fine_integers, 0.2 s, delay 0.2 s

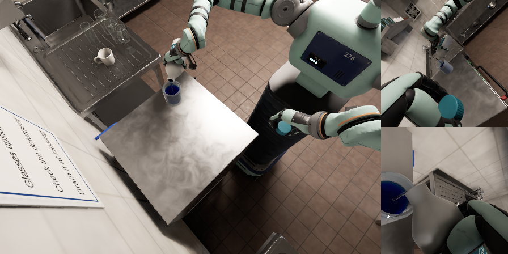R 418 -457 1205, -17 -11 -98, 64 -77 -2, 62, tips 16 -8 103, 15 68 106, 3 64 108. L 403 35 1339, 1 -5 -100, -18 98 -5, 31, tips 10 -12 104, 17 -56 106, 3 -54 105. Camera 738 34 1891, -23 -31 -92, -73 68 -4
41801,-45656,120475,28920,10570,-3111,6165,1573,-786,10318,1455,6841,10560,310,6437,10841,40261,3506,133859,-2888,31206,-774,3062,1043,-1216,10430,1710,-5627,10568,311,-5449,10505

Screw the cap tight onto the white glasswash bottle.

41758,-45598,120266,29125,10661,-2619,4676,1356,2043,10517,1638,3477,9742,402,4138,10048,40248,3519,133864,-2889,31205,-800,1566,1543,-4216,9630,1656,-3560,9778,330,-4465,10105
